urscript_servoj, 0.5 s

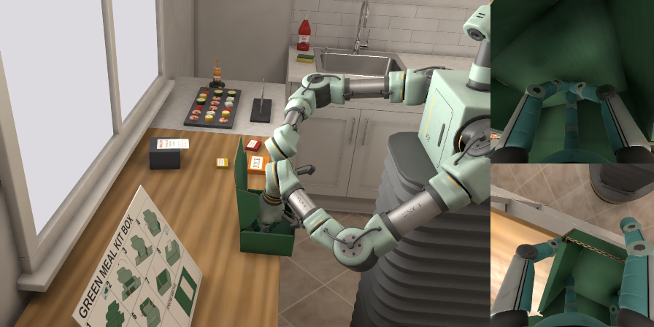R joints 82 15 -105 86 120 -109 30, 469 -98 921, -13 -27 -96, 19 94 -29, 103, tips 0 -21 148, 71 41 147, -67 34 147. L joints 47 14 -51 89 82 -112 -3, 535 33 895, 16 -23 -96, 4 97 -22, 0, tips 0 3 143, 6 -7 144, -9 -7 147. Torso joints 467. Base. Camera 535 1204 1765, 4 -88 -48, -100 -8 5
servoj([1.4256, 0.2622, -1.8294, 1.5072, 2.1022, -1.8988, 0.5222]) # right
rq_move(70) # right
set_thumb([0.000, -0.021, 0.148]) # right
set_index([0.071, 0.041, 0.147]) # right
set_middle([-0.067, 0.034, 0.147]) # right
servoj([0.8125, 0.2502, -0.8972, 1.5456, 1.4362, -1.9528, -0.0489]) # left
rq_move(255) # left
set_thumb([0.000, 0.003, 0.143]) # left
set_index([0.006, -0.007, 0.144]) # left
set_middle([-0.009, -0.007, 0.147]) # left
set_torso([0.467])
set_base([0.000, 0.000, 0.0000])

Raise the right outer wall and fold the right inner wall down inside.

servoj([1.4689, 0.2527, -1.9276, 1.5529, 2.1238, -1.8507, 0.8558]) # right
rq_move(107) # right
set_thumb([0.000, -0.003, 0.139]) # right
set_middle([-0.060, 0.020, 0.150]) # right
servoj([0.7844, 0.2457, -0.9008, 1.5136, 1.3978, -1.9153, -0.0898]) # left
rq_move(237) # left
set_thumb([0.000, 0.024, 0.151]) # left
set_index([0.008, 0.005, 0.145]) # left
set_middle([-0.008, 0.003, 0.145]) # left
set_base([0.000, 0.000, -0.0015])
